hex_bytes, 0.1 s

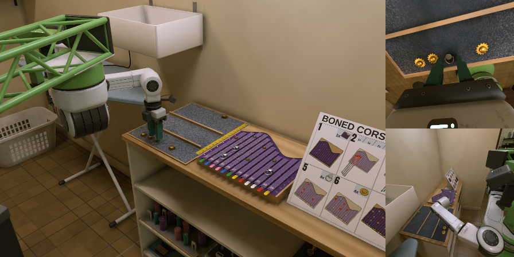R -170 708 1248, 0 100 0, 71 0 -71, 34. Base. Camera 752, -1 48 88, 100 3 0

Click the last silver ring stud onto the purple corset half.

81D7F8849800800800B80800800800
